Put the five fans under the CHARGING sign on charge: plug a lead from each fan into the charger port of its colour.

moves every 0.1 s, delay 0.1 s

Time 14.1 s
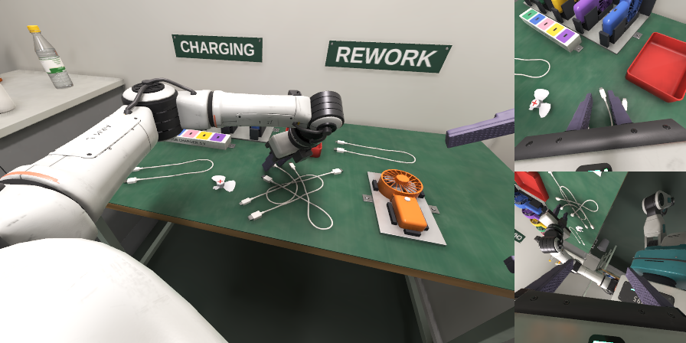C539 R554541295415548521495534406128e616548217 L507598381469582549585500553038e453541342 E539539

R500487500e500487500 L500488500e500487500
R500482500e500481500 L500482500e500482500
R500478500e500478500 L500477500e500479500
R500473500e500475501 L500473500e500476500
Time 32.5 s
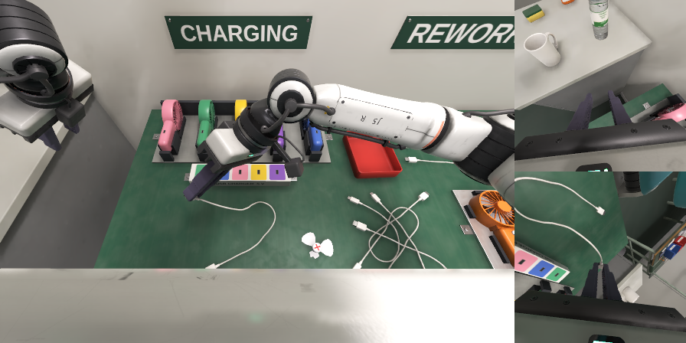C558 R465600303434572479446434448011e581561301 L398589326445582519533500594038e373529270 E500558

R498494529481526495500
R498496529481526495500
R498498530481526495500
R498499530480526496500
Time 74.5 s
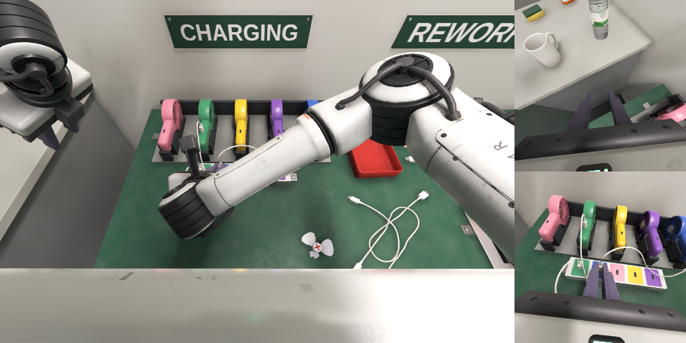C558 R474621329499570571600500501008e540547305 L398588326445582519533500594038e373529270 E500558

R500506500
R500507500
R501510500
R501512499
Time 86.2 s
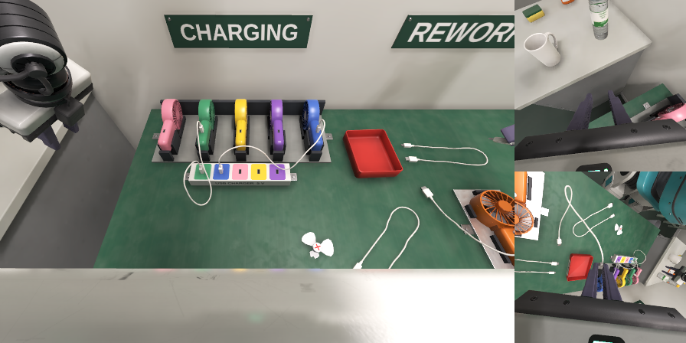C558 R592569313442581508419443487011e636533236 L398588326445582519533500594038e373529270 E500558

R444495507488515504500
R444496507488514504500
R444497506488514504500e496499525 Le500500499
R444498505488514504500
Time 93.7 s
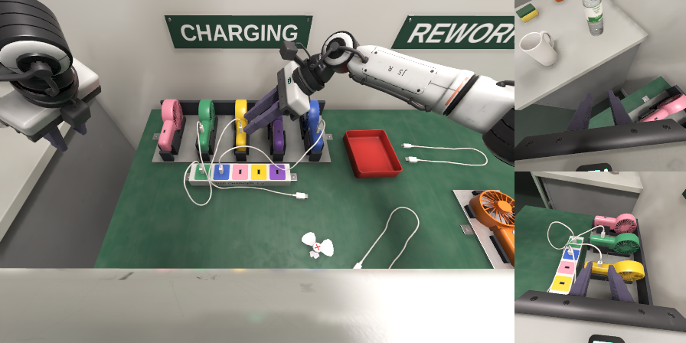C558 R493606356430571499499500600038e590552300 L405590325450585518544507590038e375530273 E500558

R547463494e536479485 L543508496486524492500
R555472488 L545507496486526492500
R560483483 L546508497487527491500
R561491479 L546508497488527490500
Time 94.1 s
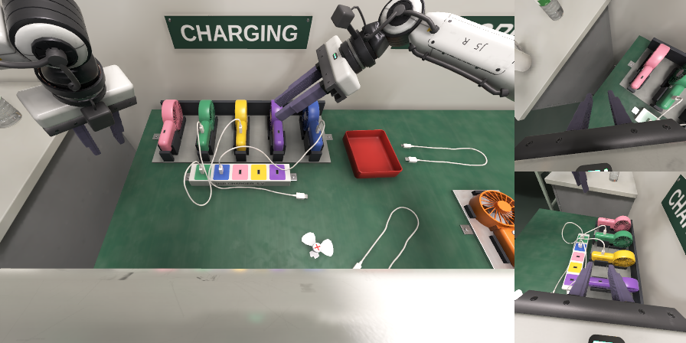C558 R516593352430571500499500600038e607545291 L424593324468593515576515564038e379528279 E500558

R562494478 L545507496490528490500
R562494479 L545507496492528490500
R561494479 L545507496493528490500
R556495480 L546507496494529490500
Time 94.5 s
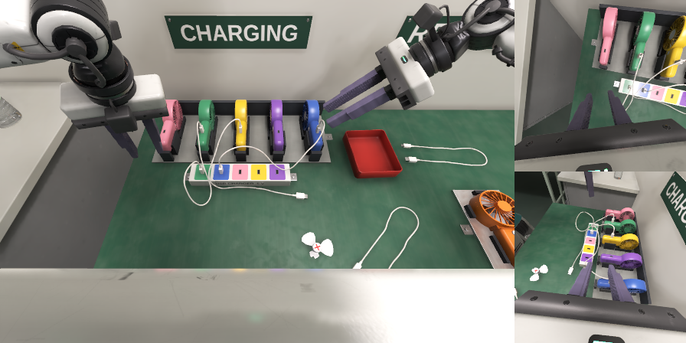C558 R540590344430571500499500600038e619544279 L442596323486598512595510530038e382530283 E500558

R542497485 L546507496496529489500
R526498491 L545507497497529489500
R512499496 L545506497498529489500e510505509
L546506496500529488500
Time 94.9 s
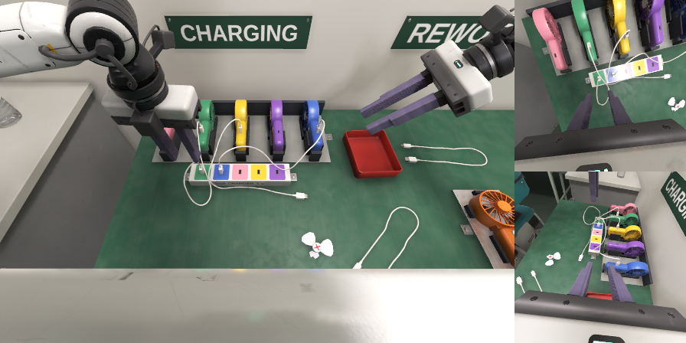C558 R556588338430571499499500600038e627542267 L464599321508599507598493480038e389533289 E500558

L546505496501529488500
L545505496503528488500
L545505497504528487500
L545505496505528487500
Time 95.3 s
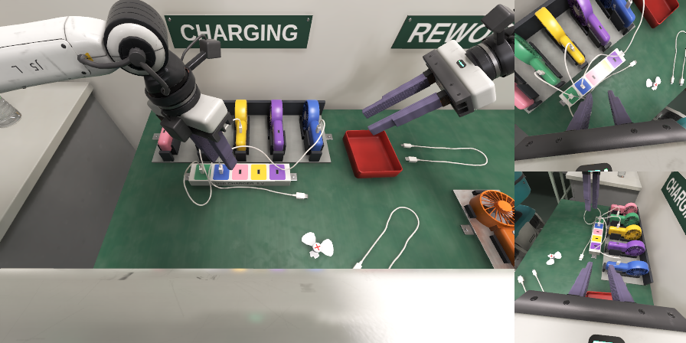C558 R556588338430571499499500600038e627542268 L484601320528596503578479441038e394539293 E500558

L545505496507527487500
L545505496508527486500
L545505496510526486500
L544507496511525486500
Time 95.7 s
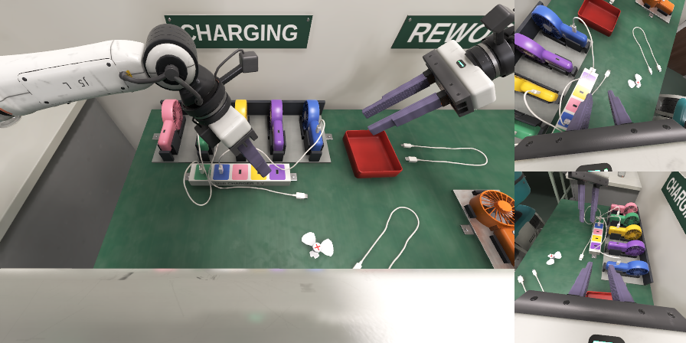C558 R556588338430571499499500600038e627542268 L504604318547588498542476413038e401547296 E500558

L540514496512525485500
L533521497513524485500
L521529498514522485500
L511533499514520486500
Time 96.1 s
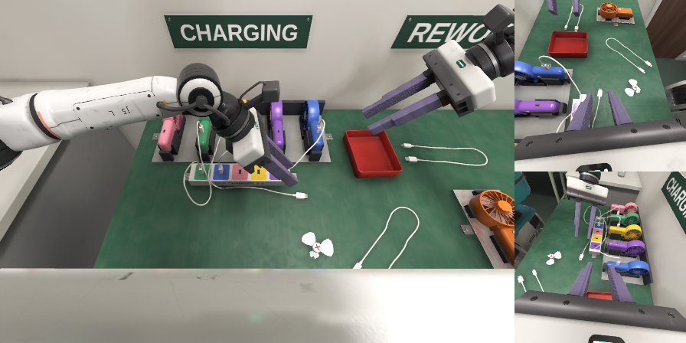C558 R556588338430571499499500600038e627542268 L518610317562578495508487401038e405555296 E500558

L504529499510514490500
L502521499506508494500
L501511500
hold
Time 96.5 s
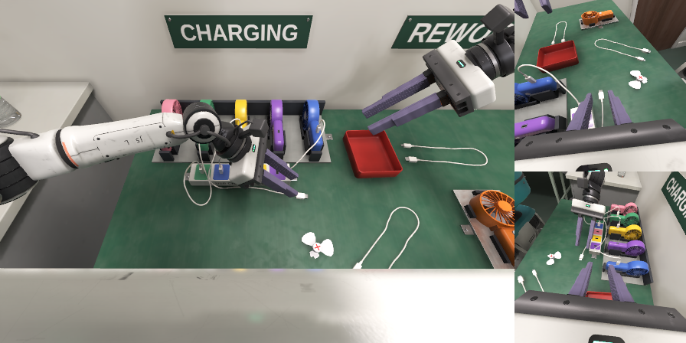C558 R556588338430571499499500600038e627542268 L520622317570571492489500401038e404566292 E500558

hold
hold
L505505499500500500491
L510511498
L513518497500499501500e512505503
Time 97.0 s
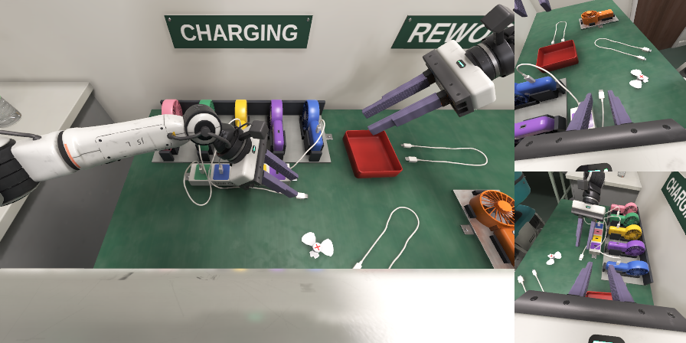C558 R556588338430571499499500600038e627542268 L522623316571570492489500401038e406568292 E500558

L512522498
L508518499501499500500
L503512499
R500500500 L500506500
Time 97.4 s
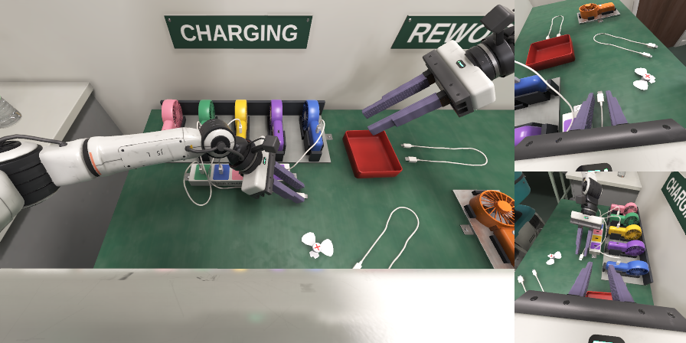C558 R556588338430571499499500600038e627542268 L526631316570571493490500401029e410571292 E500558

L500502500
hold
L500500500500500500471
hold
hold
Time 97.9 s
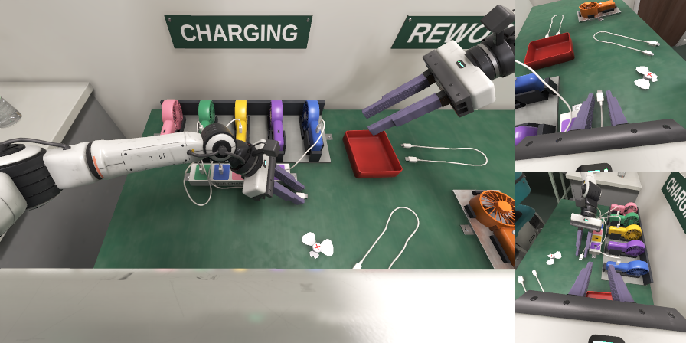C558 R556588338430571499499500600038e627542268 L526632316570571493490500400029e410571292 E500558

hold
hold
hold
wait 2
L500491500
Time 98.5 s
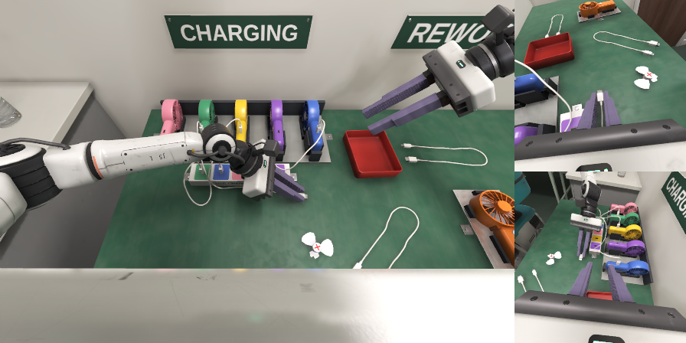C558 R556588338430571499499500600038e627542268 L526632316570571493490500400015e410571292 E500558

L500481500498498500500
L500475501491491501500
L500473501483483502500
L500473500479478502500
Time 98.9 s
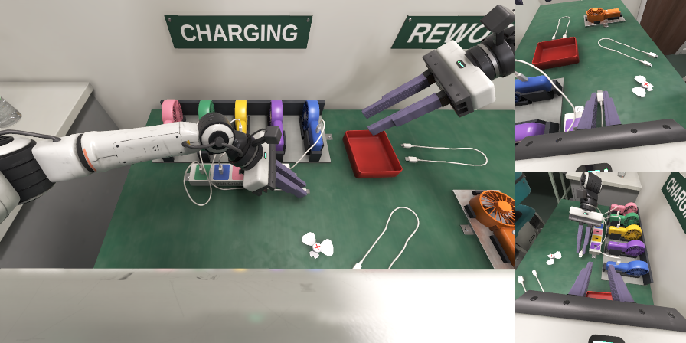C558 R556588338430571499499500600038e627542268 L526623316570571494504487401015e409567293 E500558

L500473500478477502500
L500473500478477502500
L500474500478476502500
L498475502477476502500
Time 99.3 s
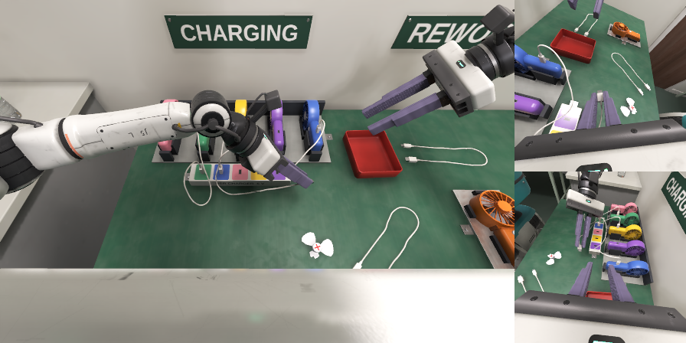C558 R556588338430571499499500600038e627542268 L526611316570571495538457418015e407562295 E500558

L495475503477477502500
L490478505477477502500
L487480507478476501500e488487499
L483483509478476501500
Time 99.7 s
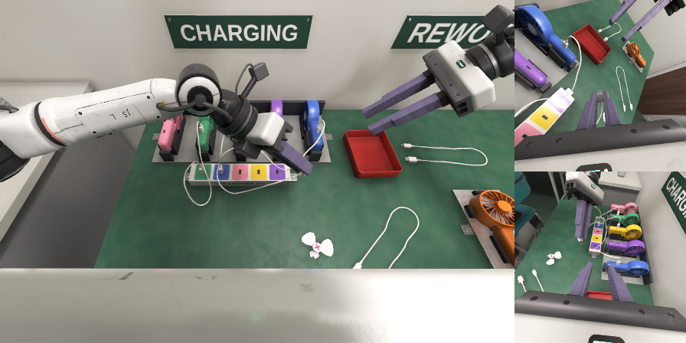C558 R556588338430571499499500600038e627542268 L522601318570571496562436455015e404557295 E500558

L481485510478477501500
L480487510477477501500
L479490511477477502500
L478494512478477502500
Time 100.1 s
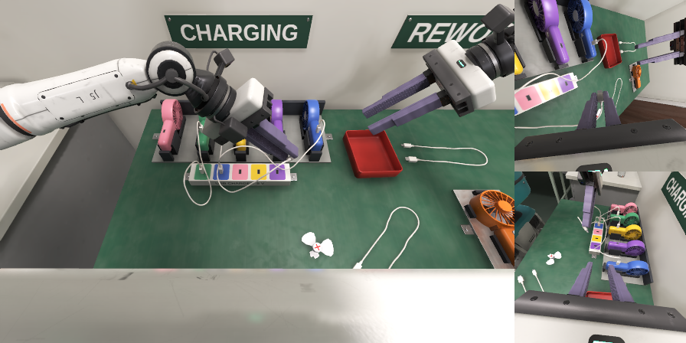C558 R556588338430571499499500600038e627542268 L513595322571571497571429503015e398554293 E500558

L478497512478476501500
L477500512478476501500
L477504512477477501500
L479509511477477501500
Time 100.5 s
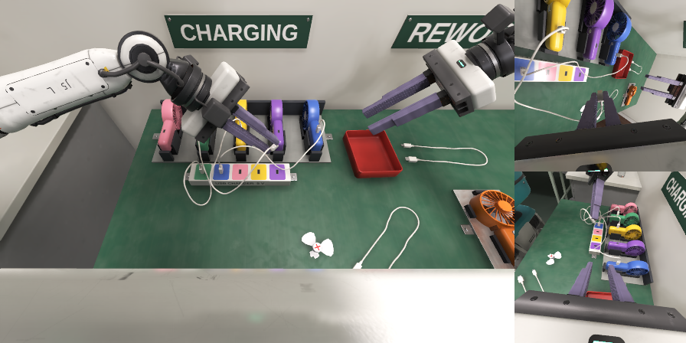C558 R556588338430571499499500600038e627542268 L503595328571571498562440550015e392552289 E500558

L482514510478477501500
L488519506478477501500
L494523503478476501500
L498526502478476501500
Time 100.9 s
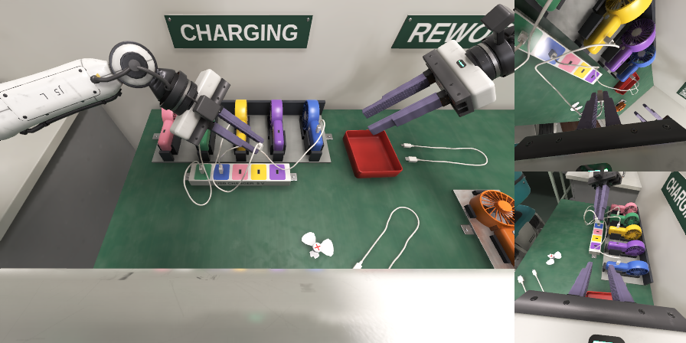C558 R556588338430571499499500600038e627542268 L498601330571571499541460582015e389553287 E500558

L499526501478477500500
L500525500479477500500
L500525500481479501500
L500523500487486500500
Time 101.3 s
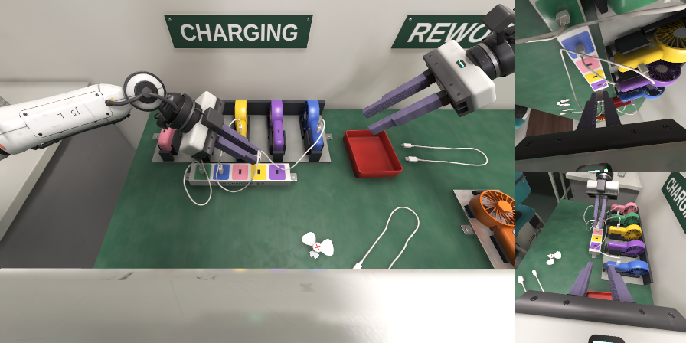C558 R556588338430571499499500600038e627542268 L497613331571571501509490599015e389557285 E500558

L500519500493493500500
L500511499
L500503500
hold
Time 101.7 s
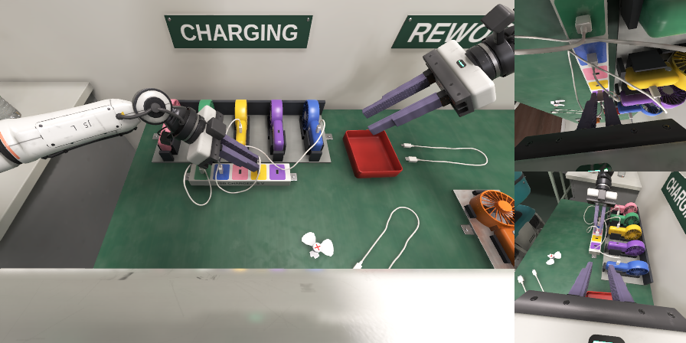C558 R556588338430571499499500600038e627542268 L497619331571571501499500600015e390560285 E500558

L500499500500500500500
hold
L500500500
L500504500
L500508500
L500508499
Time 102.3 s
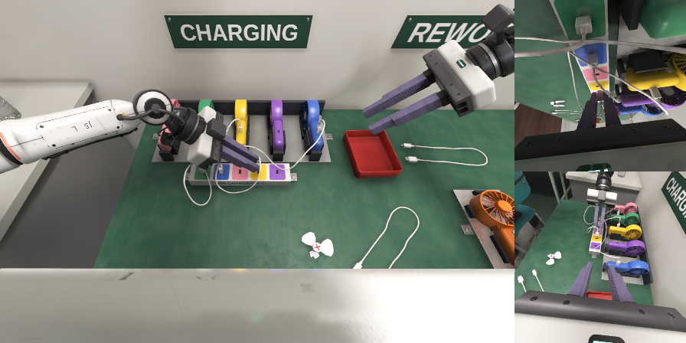C558 R556588338430571499499500600038e627542268 L497621331571571501499500600015e391560285 E500558

L500506500
L500505500
L500506500
L499508500
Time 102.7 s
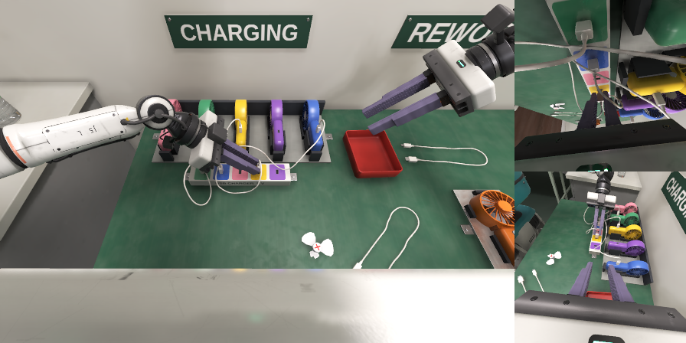C558 R556588338430571499499500600038e627542268 L497623330571571501499500600015e391561285 E500558

L499509500
L499512500
L500515500
L499518500
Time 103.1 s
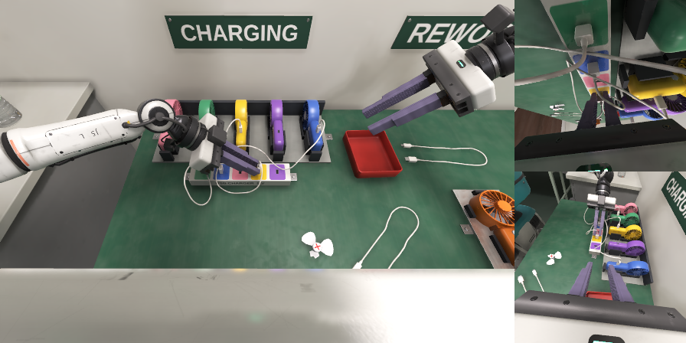C558 R556588338430571499499500600038e627542268 L497624331572569501499500600015e391563285 E500558

L499519500
L499517500
hold
hold
